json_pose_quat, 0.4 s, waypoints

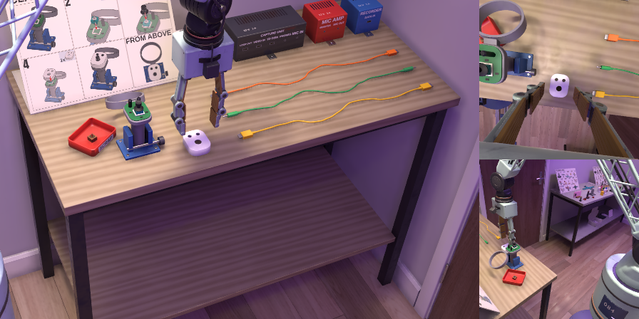R 279 -676 85, 0 1 -100, -1 -100 -1, 75. Base. Camera -1044 -53 1342, 63 -36 -69, -43 -90 7
{"arm": {"position": [0.279, -0.676, 0.085], "rotation": [0.007, -1.000, 0.003, 0.002], "gripper": 0.075}, "base": [0.000, 0.000, 0.000]}

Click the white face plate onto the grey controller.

{"arm": {"position": [0.280, -0.675, 0.067], "rotation": [0.001, -1.000, 0.000, 0.001]}}
